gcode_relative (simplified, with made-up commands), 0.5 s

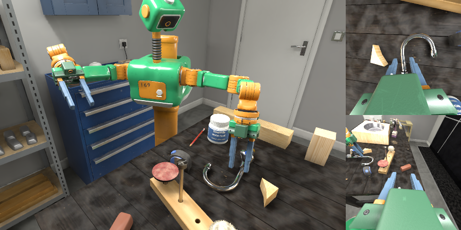R 526 -65 243, 55 69 -47, 80 -60 6, 40. L 449 393 57, 29 1 -96, -33 -94 -11, 34. Camera 971 315 473, -87 -22 -45, -25 97 1

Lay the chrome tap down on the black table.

T1 G91 G1 X0.1 Y0.1 Z0.2
T2 G91 G1 X-34.0 Y-13.6 Z56.8
